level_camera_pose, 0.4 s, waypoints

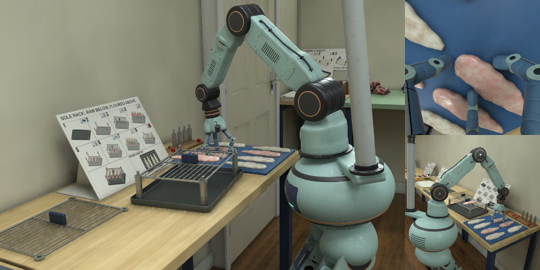R 52 469 1681, 16 98 -7, -91 18 38, 66, tips 0 -41 144, 35 20 143, -35 20 143. Base. Camera 495, -1 23 97, 100 4 0
R513617670516598493409518538066t500500500i500500500m500500500 B500500500

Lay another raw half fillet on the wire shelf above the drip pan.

R513619670516598493409518538048t500514489i496498496m503498495
